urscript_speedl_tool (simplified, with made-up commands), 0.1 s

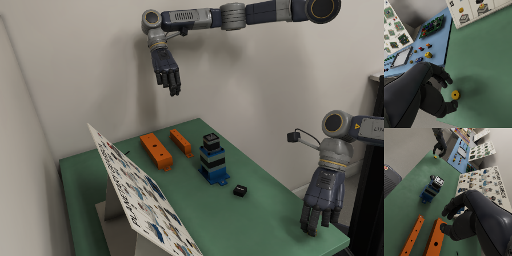R -97 370 966, 0 100 0, 36 0 -93, 14, tips 15 32 124, 23 61 126, 6 61 125, -10 40 66, -22 39 60. L 240 569 537, 0 100 0, 56 0 83, 36, tips 15 -21 124, 24 -72 125, 6 -72 125, -10 -41 66, -22 -39 60. Base. Camera 607, -4 47 88, 100 9 0

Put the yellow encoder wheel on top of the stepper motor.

right: speedl(in_tool([0.000, 0.000, 0.000, 0.00, 0.00, 0.00]), a=5)
right: rq_move(218)
right: set_thumb([0.000, 0.000, 0.000])
right: set_index([0.000, 0.000, 0.000])
right: set_middle([0.000, 0.000, 0.000])
right: set_ring([0.000, 0.000, 0.000])
right: set_little([0.000, 0.000, 0.000])
left: speedl(in_tool([0.005, 0.002, 0.037, -0.04, 0.01, 0.00]), a=5)
left: rq_move(159)
left: set_thumb([0.000, 0.000, 0.000])
left: set_index([0.000, 0.000, 0.000])
left: set_middle([0.000, 0.000, 0.000])
left: set_ring([0.000, 0.000, 0.000])
left: set_little([0.000, 0.000, 0.000])
set_base([0.000, 0.000, 0.00])
